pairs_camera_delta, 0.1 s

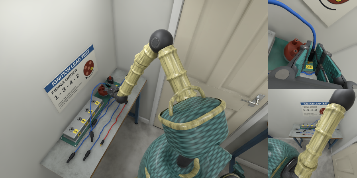R -210 -26 1283, -54 -36 76, 61 -79 5, 14. Base. Camera 1129, 3 -65 -76

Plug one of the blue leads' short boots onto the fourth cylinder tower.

position x=-18 y=-3 z=-1 rotation rx=-2.1 ry=-13.1 rz=+5.8 grip=-14 | base forward=+0 left=+0 turn_left=+0.0
